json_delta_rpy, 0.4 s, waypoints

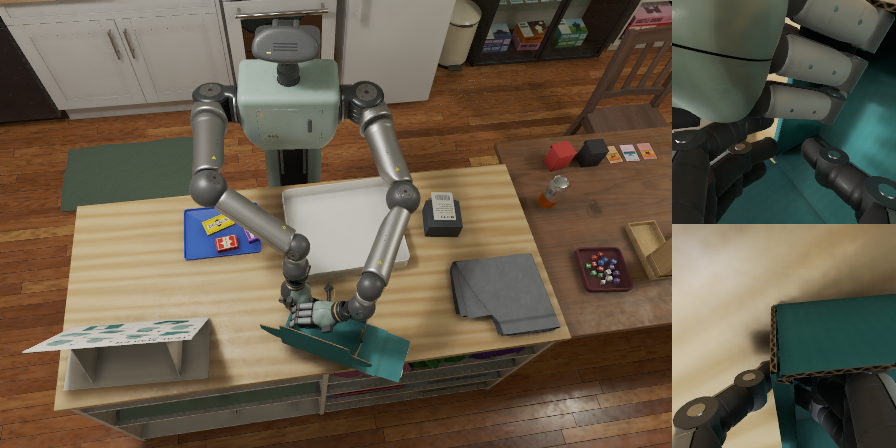R 621 2 33, 19 -3 -98, 38 93 4, 4, tips 0 -11 144, 23 10 147, 0 10 147, -23 10 146. L 685 11 97, -5 -77 -64, 13 63 -77, 17, tips 0 23 145, 23 -17 146, 0 -12 144, -23 -20 147. Base. Camera 1189 32 1584, -49 7 -87, 6 100 4

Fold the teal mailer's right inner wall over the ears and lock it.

{"right": {"position": {"x": -8.6, "y": -48.0, "z": -0.8}, "rotation": {"roll": 5.3, "pitch": -2.2, "yaw": 10.2}, "grip": 0.00, "thumb": {"thumb_x": 0.0, "thumb_y": 21.8, "thumb_z": -12.5}, "index": {"index_x": 0.0, "index_y": -12.7, "index_z": -5.0}, "middle": {"middle_x": 0.0, "middle_y": -13.1, "middle_z": -5.8}, "ring": {"ring_x": 0.0, "ring_y": -13.4, "ring_z": -5.9}}, "left": {"position": {"x": -39.4, "y": 13.1, "z": 9.0}, "rotation": {"roll": 0.0, "pitch": 0.1, "yaw": 4.3}, "grip": 0.20, "thumb": {"thumb_x": 0.0, "thumb_y": -0.3, "thumb_z": 0.0}, "index": {"index_x": 0.0, "index_y": -3.8, "index_z": 0.5}, "middle": {"middle_x": 0.0, "middle_y": -8.6, "middle_z": 2.4}, "ring": {"ring_x": 0.0, "ring_y": -0.3, "ring_z": -0.5}}, "base": {"forward": 0.0, "left": 0.1, "turn_left": 0.0}}
